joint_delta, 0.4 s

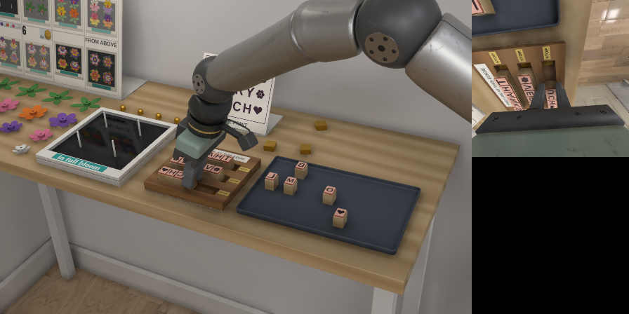R joints -3 53 -18 73 25 41 -23, 738 -88 37, 29 0 -96, 1 100 0, 21. Torso joints 470. Base. Camera 205 720 705, 40 -74 -55, -89 -45 -4

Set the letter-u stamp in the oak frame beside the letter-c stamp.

R500501500498500500501514 B500500500
